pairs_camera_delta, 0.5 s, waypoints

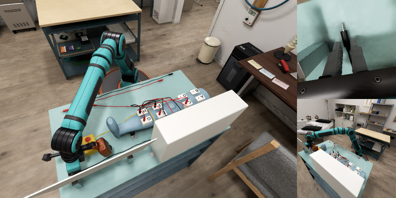R -329 322 700, -16 78 61, -46 -61 65, 15. Base. Camera 1651, 7 -61 -79

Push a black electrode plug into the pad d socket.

position x=-3 y=+12 z=+8 rotation rx=+0.4 ry=+0.6 rz=-0.3 | base forward=+0 left=+0 turn_left=+0.0
